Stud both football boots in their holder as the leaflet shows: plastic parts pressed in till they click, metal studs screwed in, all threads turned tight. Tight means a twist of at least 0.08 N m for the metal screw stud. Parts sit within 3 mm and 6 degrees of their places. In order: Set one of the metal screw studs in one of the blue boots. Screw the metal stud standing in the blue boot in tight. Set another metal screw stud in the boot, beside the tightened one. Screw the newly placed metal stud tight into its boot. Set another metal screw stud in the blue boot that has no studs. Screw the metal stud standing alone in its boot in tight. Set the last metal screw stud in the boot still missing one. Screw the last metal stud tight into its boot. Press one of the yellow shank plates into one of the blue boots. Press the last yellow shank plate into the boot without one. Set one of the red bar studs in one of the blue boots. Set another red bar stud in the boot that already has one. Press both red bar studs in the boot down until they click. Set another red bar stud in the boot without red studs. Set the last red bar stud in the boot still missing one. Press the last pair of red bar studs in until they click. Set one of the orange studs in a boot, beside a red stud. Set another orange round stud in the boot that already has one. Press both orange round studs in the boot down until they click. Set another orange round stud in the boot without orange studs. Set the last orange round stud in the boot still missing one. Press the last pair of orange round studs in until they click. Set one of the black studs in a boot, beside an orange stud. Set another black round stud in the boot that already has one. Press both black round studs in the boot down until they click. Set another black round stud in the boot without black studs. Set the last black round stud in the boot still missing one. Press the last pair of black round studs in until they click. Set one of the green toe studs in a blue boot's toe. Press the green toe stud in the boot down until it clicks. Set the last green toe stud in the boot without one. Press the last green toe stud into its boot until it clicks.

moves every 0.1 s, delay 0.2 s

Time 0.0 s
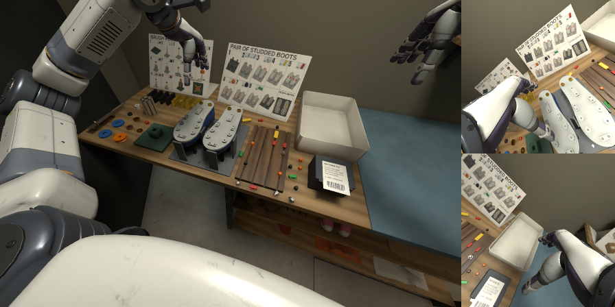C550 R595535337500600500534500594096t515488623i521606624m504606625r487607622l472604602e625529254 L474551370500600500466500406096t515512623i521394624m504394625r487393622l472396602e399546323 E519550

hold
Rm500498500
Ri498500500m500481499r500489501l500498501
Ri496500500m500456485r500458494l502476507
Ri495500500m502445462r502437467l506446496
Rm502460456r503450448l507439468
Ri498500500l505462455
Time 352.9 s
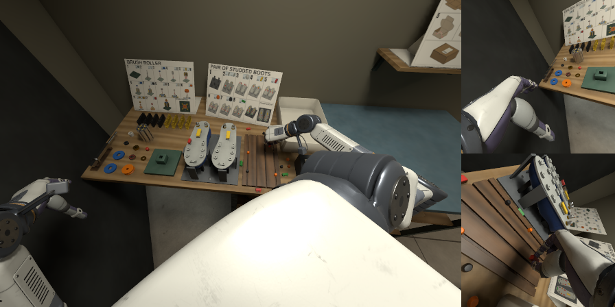C554 R546648370504594534400501508001t515536624i516558626m506545564r490543557l478542552e610594285 L389605286496598520568518429096t515512623i521394624m504394625r487393622l472396602e412626207 E460554

R438474494500501499500
R437477493
R436479493m500500501
R438482493500500499500i501491497e466508544
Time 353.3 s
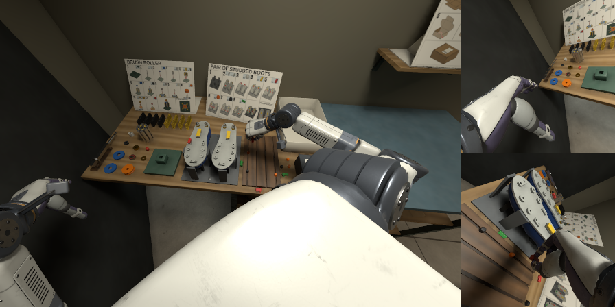C554 R522637368506594534400503509001t515536624i516559626m506545564r490543557l478542552e607592298 L389605286496598520568518429096t515512623i521394624m504394625r487393622l472396602e412626207 E460554

R438484493t502510497i502489496l501500500e456520539
R437485494499501500500t502509497i502490497m500500499r500500499e445530533
R434488494499501500500t501508498i501493498
R433492494
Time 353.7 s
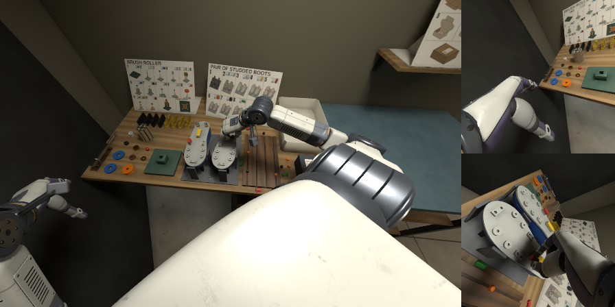C554 R495630366508594533401505510001t515536624i516558626m506545565r490542557l478542552e589598319 L389605286496598520568518429096t515512623i521394624m504394625r487393622l472396602e412626207 E460554

R435498493501500499500t501507498i501492498r500500501
R449506494m500500501
R466513495t501509497i501490497
R485512498500500500500t501510497i502489496m500500499r500500499
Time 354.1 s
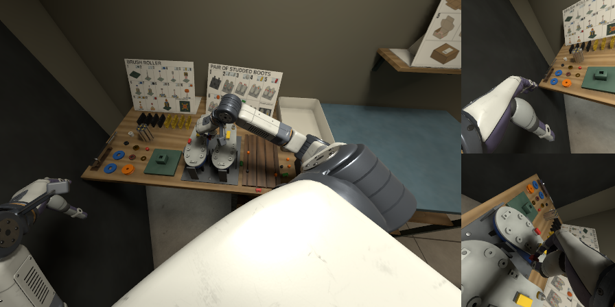C554 R473628363509594533401506510001t515536624i516558626m506545564r490542557l478542552e570606326 L389605286496598520568518429096t515512623i521394624m504394625r487393622l472396602e412626207 E460554

Rt501507498i501492497m500500499
R500501500
R500500500m500500501r500500501
hold
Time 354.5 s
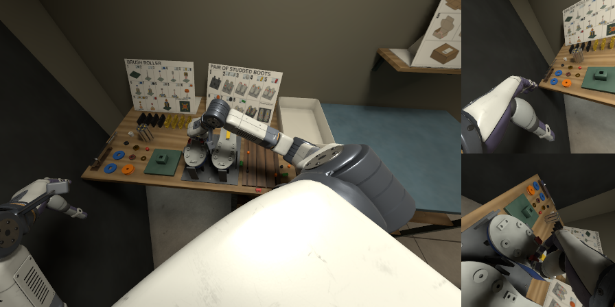C554 R466632363510594533401507511001t515536624i516558626m506545564r490542557l478541552e560610326 L389605286496598520568518429096t515512623i521394624m504394625r487393622l472396602e412626207 E460554

hold
hold
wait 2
R500500500501500500500
R501501499504499501500
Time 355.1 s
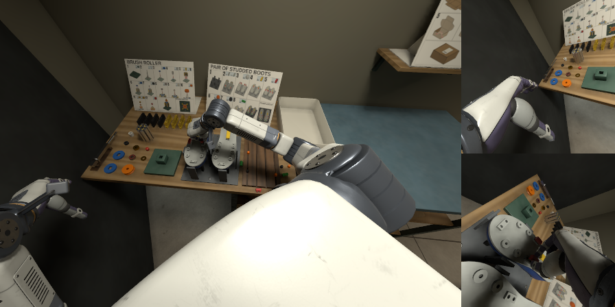C554 R466632363509594533401506510001t515536624i516558626m506545565r490542558l478542552e560610326 L389605286496598520568518429096t515512623i521394624m504394625r487393622l472396602e412626206 E460554

R501503499506498502500
R501504499
R500504499
R500502499
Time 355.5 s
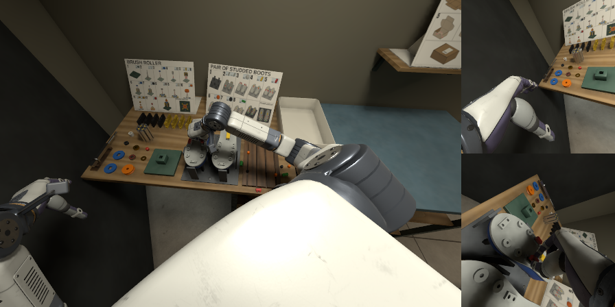C554 R467632363507592538401504509001t515536624i516558626m506545565r490542558l478542552e562610325 L389605286496598520568518429096t515512623i521394624m504394625r487393622l472396602e412626207 E460554

hold
R499500500
R499500502
R500500502
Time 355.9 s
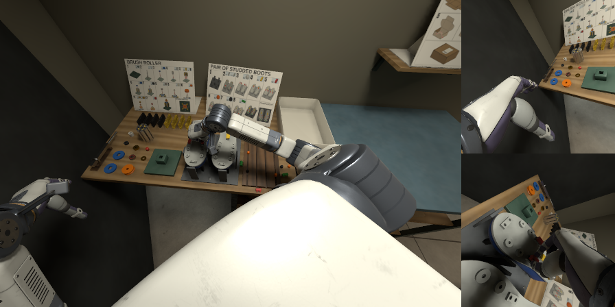C554 R467633362507592539400504509001t515536624i516558626m506545565r490542558l478542552e563611325 L389605286496598520568518429096t515512623i521394624m504394625r487393622l472396602e412626206 E460554

R501500501
R502501500
R501501499
R500502499
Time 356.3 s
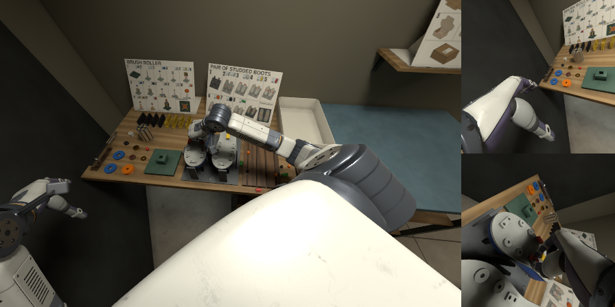C554 R467633363507592539400504509001t515536624i516558626m506545565r490542558l478542552e563611325 L389605286496598520568518429096t515512623i521394624m504394625r487393622l472396602e412626206 E460554

hold
hold
R500501500
hold
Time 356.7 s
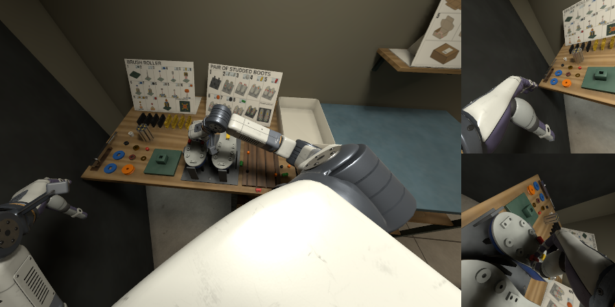C554 R467634363507592539400504509001t515536624i516558626m506545565r490542558l478542552e563611325 L389605286496598520568518429096t515512623i521394624m504394625r487393622l472396602e412626207 E460554

hold
Rt500506498i501494498
Rt500502499i500498499
Rt500499500i500501500
Rt500497500i499503500
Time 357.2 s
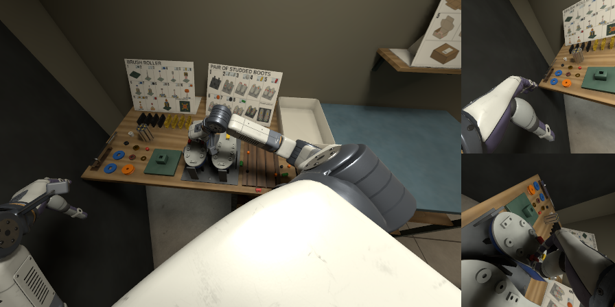C554 R467634363507592539400504509001t515536624i516558626m506545565r490542558l478542552e563611324 L389605286496598520568518429096t515512623i521394624m504394625r487393622l472396602e412626207 E460554

Rt500495500i499505500
Rt500485500i499515500m500499503r500500502l500498502
Rm500499504r500501504l500498504
Rm500500503r500498506l500499504
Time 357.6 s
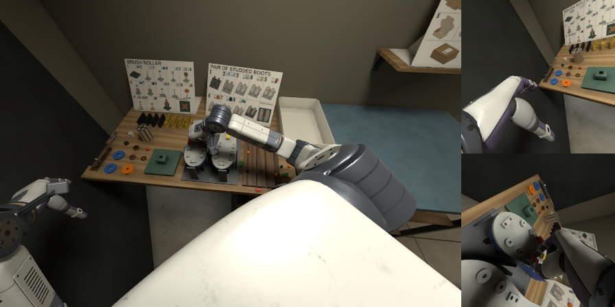C554 R467634363507592539400504509006t515533624i515561626m506545565r490542558l478542552e563611324 L389605286496598520568518429096t515512623i521394624m504394625r487393622l472396602e412626207 E460554

Rm500498504
Rm500500505r500498503l500500502
Rm500500505r500500502
Rl500500502
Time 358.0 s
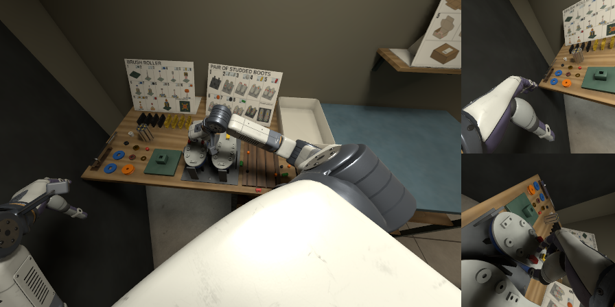C554 R467634363507592539400504509025t515519624i514575626m506544569r490541564l478540556e563611324 L389605286496598520568518429096t515512623i521394624m504394625r487393622l472396602e412626207 E460554

Rr500500501
Rl501500501
R500499500
R498496501497500500500
R496491502494501501500l500499501
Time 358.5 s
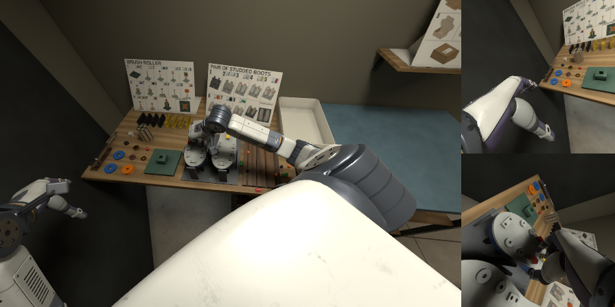C554 R467634363507592539400504509026t515519624i515575626m507544574r490540566l478540559e563611324 L389605286496598520568518429096t515512623i521394624m504394625r487393622l472396602e412626207 E460554

R493489503491501502500
R492490504488502502500
R489492505485502503500
R487494506482502503500
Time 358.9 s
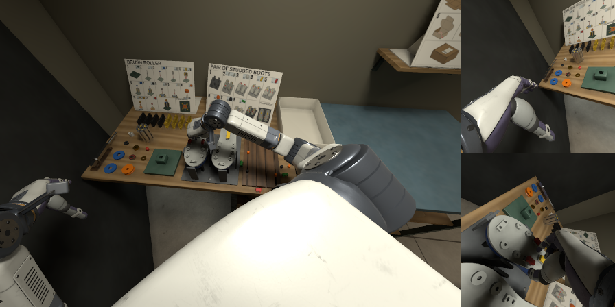C554 R465631363506594532401503510026t515519624i515575626m507544574r490540566l478539560e561610326 L389605286496598520568518429096t515512623i521394624m504394625r487393622l472396602e412626207 E460554

R487497506481502504500
R489500505483502504500
R493502503489502503500
hold
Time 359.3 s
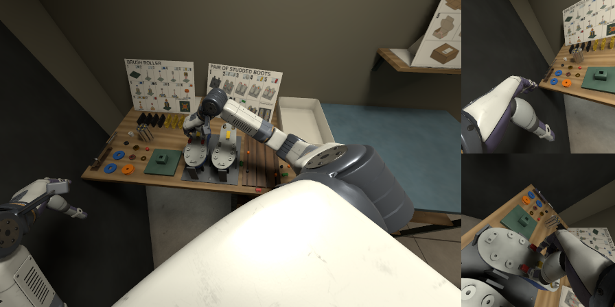C554 R460629364502600507401501512026t515519624i515575626m507544574r490540566l478539560e552609330 L389605286496598520568518429096t515512623i521394624m504394625r487393622l472396602e412626207 E460554

R500500500499500500500
hold
hold
R500504500500500501500
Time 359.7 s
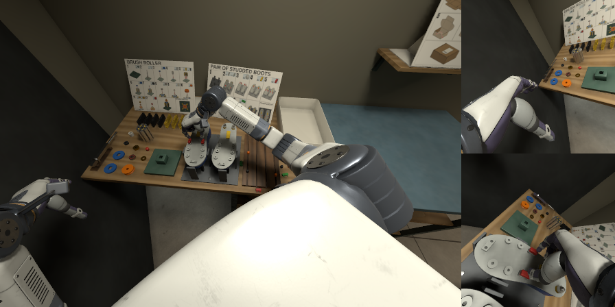C554 R459629365500600500401500513026t515519624i515575626m507544574r490540566l478539560e551610330 L389605286496598520568518429096t515512623i521394624m504394625r487393622l472396602e412626207 E460554

R500508500
R501511500
R500511500
R500511500
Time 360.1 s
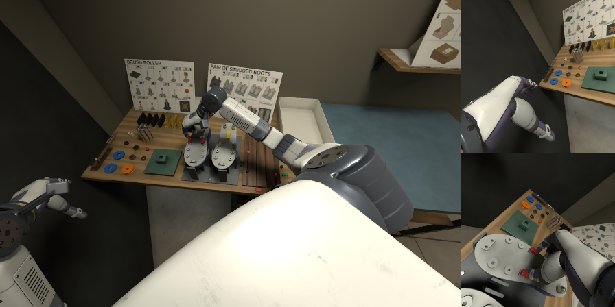C554 R459631365499600500401500513026t515519624i515575626m507544574r490540566l478539560e552610329 L389605286496598520568518429096t515512623i521394624m504394625r487393622l472396602e412626207 E460554

R500513500
R500514501t500501500i501499499
hold
hold
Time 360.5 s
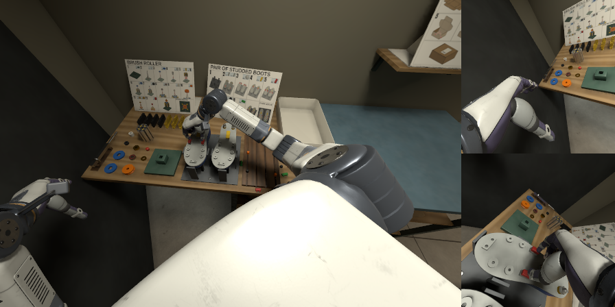C554 R458632365499600501401499513026t515518624i514575626m507544574r490540566l478539560e551611330 L389605286496598520568518429096t515512623i521394624m504394625r487393622l472396602e411626207 E460554

R501513500
Rt499503500
R501515500i500499501
R501518500
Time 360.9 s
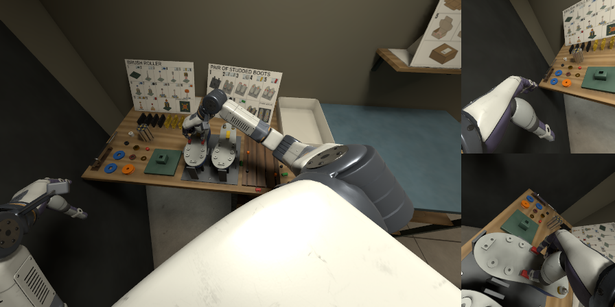C554 R458632366499600501401499513027t515517624i515575625m507544574r490540566l478539560e551611330 L389605286496598520568518429096t515512623i521394624m504394625r487393622l472396602e412626207 E460554

R501521500499500498500t499504500
R501523500i501499501
R500524501
R500524501499499497500t500504501
R500524501499499496500
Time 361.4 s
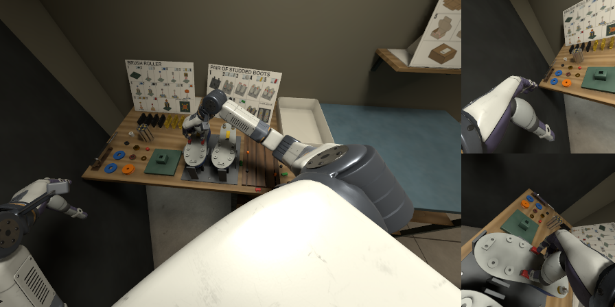C554 R458632366499600501401499513026t515518624i515575625m507544574r490540566l478539560e551611330 L389605287496598521568518429096t515512623i521394624m504394625r487393622l472396602e411626208 E460554

R501524500498499496500t499506500
R502521500498500497500t499506500
R503515500499500500500t499507500
R503509500499500502500
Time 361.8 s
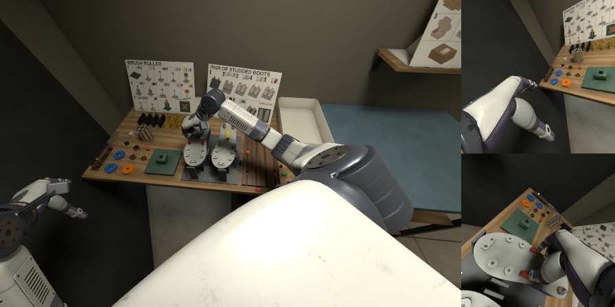C554 R458632366501600501401501513027t515517625i515574625m507544574r490540566l478539560e550610331 L389605287496598521568518429096t515512623i521394624m504394625r487393622l472396602e411626208 E460554

R502503500i501500500
R500498500t499506499
R499492501500499500500
R499489500t500501500i499500500
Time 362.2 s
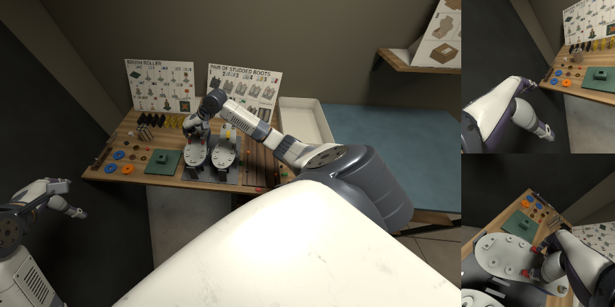C554 R459632365499600500401499514024t515520625i516575626m507544574r490540566l478539560e552610329 L389605286496598520568518429096t515512623i521394624m504394625r487393622l472396602e411626207 E460554

Rt500496500
Rt501495500
hold
hold
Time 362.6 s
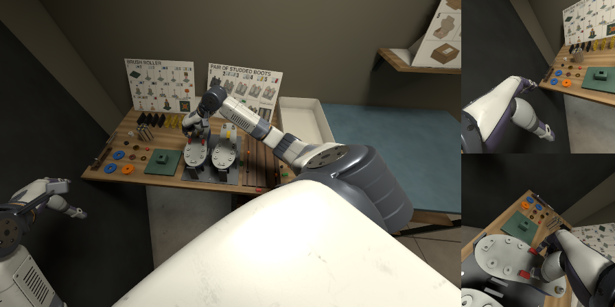C554 R459629365499600500401499513022t514522624i515575626m507544574r490540566l478539560e552609330 L389605286496598520568518429096t515512623i521394624m504394625r487393622l472396602e412626207 E460554

hold
R500500500
R504493502500502500500t500505500i500494500e500500500
R510480506500504500500
